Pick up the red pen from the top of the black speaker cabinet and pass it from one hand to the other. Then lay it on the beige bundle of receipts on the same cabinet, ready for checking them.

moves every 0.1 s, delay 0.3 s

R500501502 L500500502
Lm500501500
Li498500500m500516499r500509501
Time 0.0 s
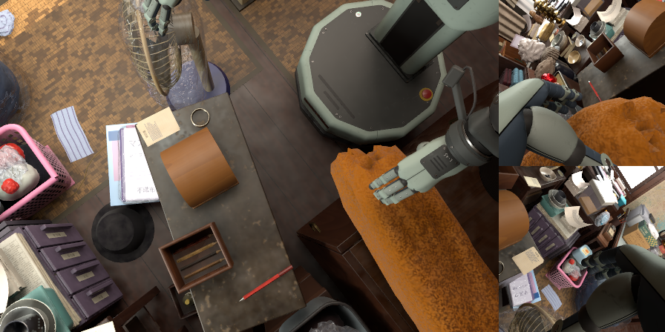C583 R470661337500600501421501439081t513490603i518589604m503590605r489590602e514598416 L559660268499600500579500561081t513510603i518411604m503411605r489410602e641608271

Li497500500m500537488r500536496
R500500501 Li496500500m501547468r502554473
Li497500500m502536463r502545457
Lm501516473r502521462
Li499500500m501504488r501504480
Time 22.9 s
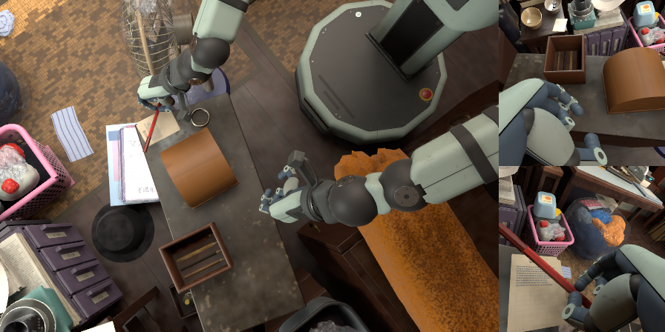C583 R446724312494596473402500522000t515529591i516544592m505538553r492536547e501646372 L510680264479578559556460573015t514480590i514441592m506464563r492466555e592603287

R501505501
R501506501
R501506501
R500506501
R500505501
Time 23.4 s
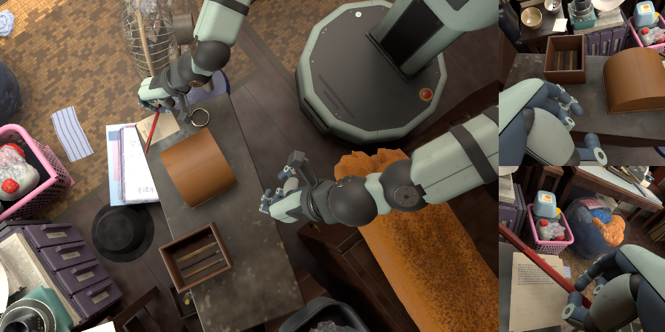C583 R446726311494596474402500522000t515529591i516544592m505538553r492536547e501647371 L510680264479578559556460573015t514480590i514441592m506464563r492466555e592603287

R501506501
R501506501
R500506502
R500505502
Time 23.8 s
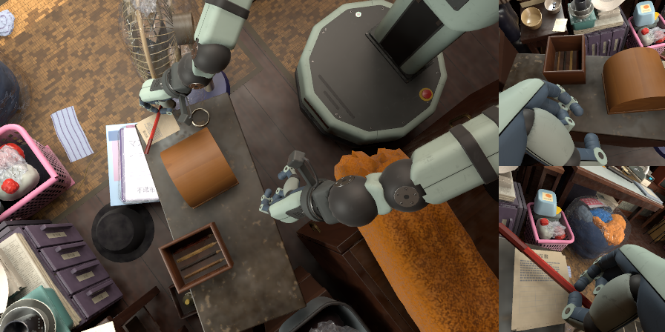C583 R446728311494596474402500522000t515529591i516544592m505538553r492536547e501649371 L510680264479578559556460573015t514480590i514441592m506464563r492466555e592603287

R501505502
R501505501
R500506501
R500506502
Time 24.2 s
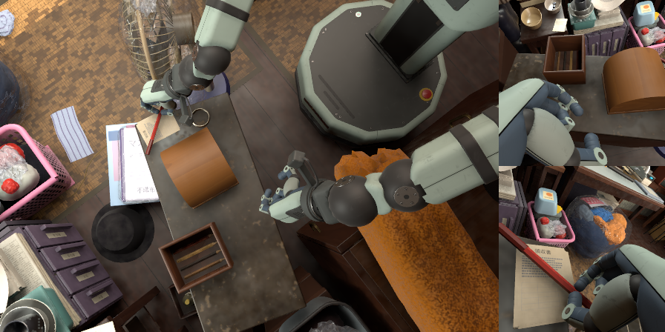C583 R446730311494596474402500522000t515529591i516544592m505538553r492536547e502650370 L510680264479578559556460573015t514480590i514441592m506464563r492466555e592603287

R501500502i501496498
hold
hold
hold
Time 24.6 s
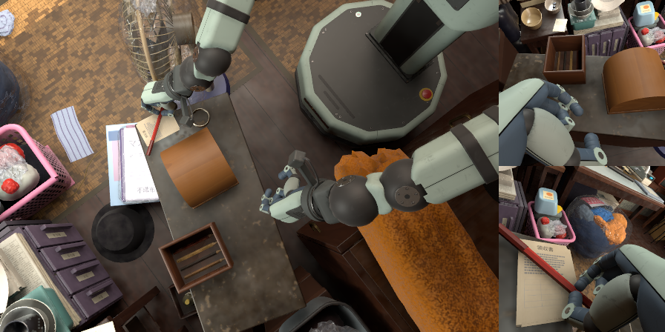C583 R446731311494596474402500522000t515529590i516544592m505538553r492536547e502651370 L510680264479578559556460573015t514480590i514441592m506464563r492466555e592603287

hold
hold
hold
R500500502t500504498i500497499
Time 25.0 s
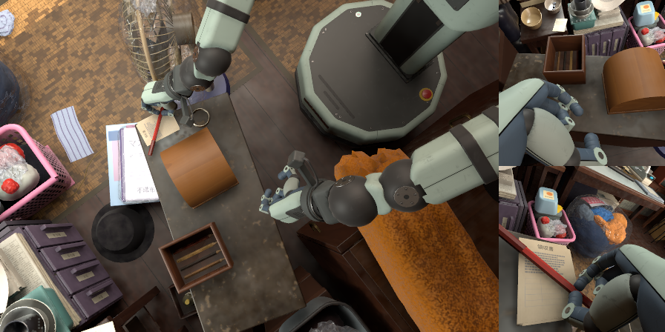C583 R446731311494596474402500522000t515529590i516544592m505538553r492536547e502651370 L510680264479578559556460573015t514480590i514441592m506464563r492466555e592603287

R500499502t500501500i500499500
R500496502t500499500i500501500
R501493501
R501485501t500499500i500501500
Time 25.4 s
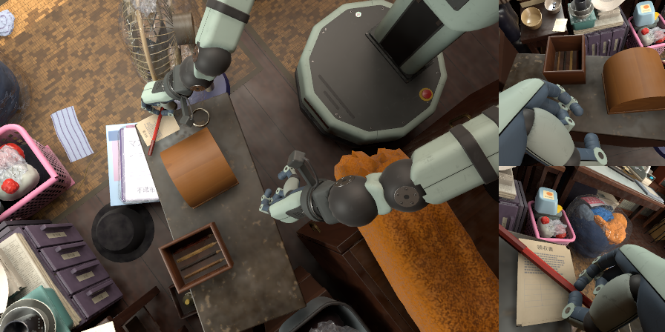C583 R446731311494596474402500522000t515529591i516544593m505538553r492536547e502651370 L510680264479578559556460573015t514480590i514441592m506464563r492466555e592603287

R501478502t500498500i500502500
R503469505500500499500t500496500i500504500m500500501r500500501
R505464508t500493501i499509499m500499504r500499504
R509462512t499491500i498512499m500500505r500498505
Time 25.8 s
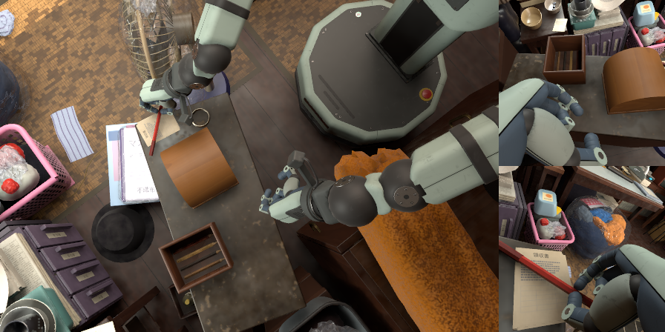C583 R446725311494596474402500522001t515528591i516545592m505538553r492536547e501647371 L510680264479578559556460573015t514480590i514441592m506464563r492466555e592603287

R512464515t499490501i498513500m500500505r500498505
R512467515t499493500m500500505r500499504
R511472514t499497500i499504500m500499504r500500503
R508481510t500501499r500500502
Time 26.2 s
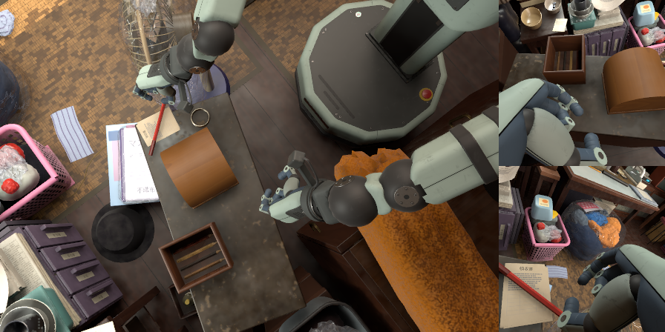C583 R450708316494596474402500522018t514517591i514559592m505537558r492534552e500634378 L510680264479578559556460573015t514480590i514441592m506464563r492466555e592603287

R505489507
R503495504m500500501r500500501
hold
hold
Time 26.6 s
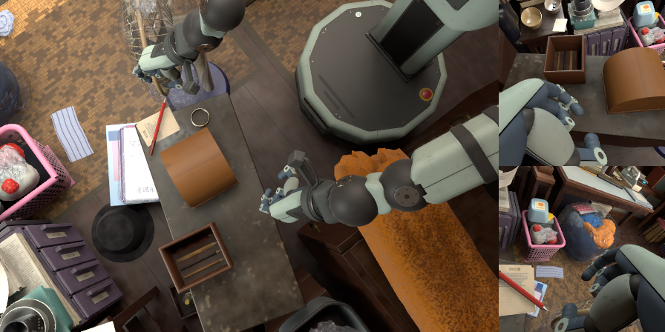C583 R453700319494597474402500522019t514517591i514561592m505536562r492534555e500627383 L510680264479578559556460573015t514480590i514441592m506464563r492466555e592604287

hold
hold
hold
hold
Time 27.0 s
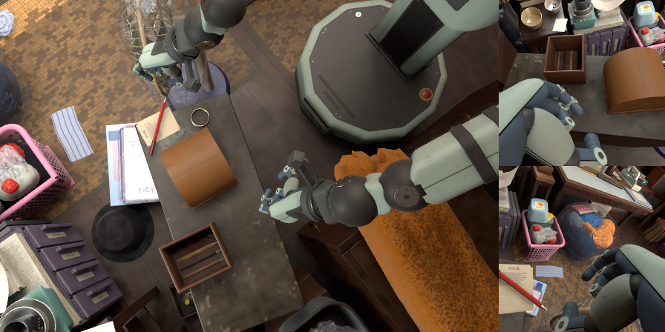C583 R453700319495597474402500522019t514517590i514561592m505536562r492534555e500626384 L510680264479578559556460573015t514480590i514441592m506464563r492466555e592604287

hold
hold
hold
hold
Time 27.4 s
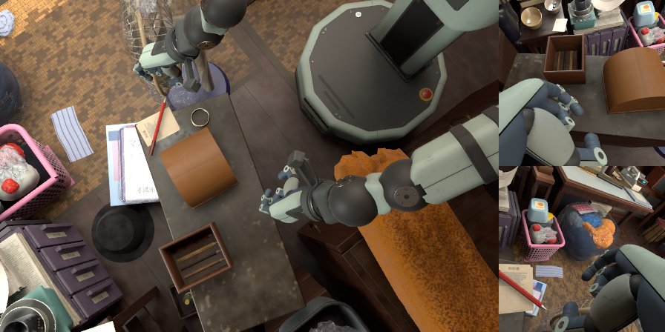C583 R453700319495597475402500522019t514517590i514561592m505536562r492534555e500627384 L510680264479578559556460573015t514480590i514441592m506464563r492466555e592603287

hold
